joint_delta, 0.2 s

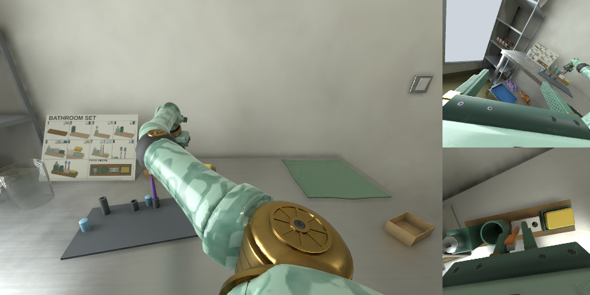R joints 107 26 89 43 54 86 -11, 485 -740 109, 4 -36 -93, -99 -12 0, 23. L joints -18 38 62 130 -83 78 -47, 365 381 193, 74 -66 -12, -62 -74 26, 110. Torso joints 273. Base. Head -75 23. Camera 118 -89 445, 24 -89 -38, -96 -26 0

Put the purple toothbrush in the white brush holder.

R511499492498490512496500 L500500500500500500499500 B500500500
